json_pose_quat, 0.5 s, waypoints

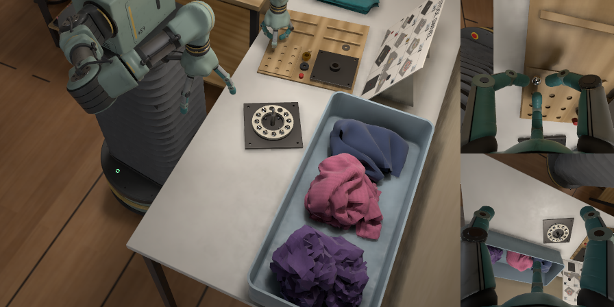R 443 -181 1117, 0 0 -100, 0 100 0, 142, tips 0 -82 147, 71 41 147, -71 41 147. L 368 366 812, 0 0 -100, 58 81 0, 29, tips 0 23 132, 20 -11 132, -19 -12 133. Base. Camera 1000 -848 2110, -32 45 -83, 83 55 -2
{"right": {"position": [0.443, -0.181, 1.117], "rotation": [0.001, 0.000, -1.000, 0.000], "gripper": 0.142, "thumb": [0.000, -0.082, 0.147], "index": [0.071, 0.041, 0.147], "middle": [-0.071, 0.041, 0.147]}, "left": {"position": [0.368, 0.366, 0.812], "rotation": [0.001, -0.305, -0.952, 0.001], "gripper": 0.029, "thumb": [0.000, 0.023, 0.132], "index": [0.020, -0.011, 0.132], "middle": [-0.019, -0.012, 0.133]}, "base": [0.000, 0.000, 0.000]}

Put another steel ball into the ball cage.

{"left": {"position": [0.368, 0.365, 0.791], "thumb": [0.000, 0.023, 0.133]}, "base": [0.000, 0.000, -0.001]}
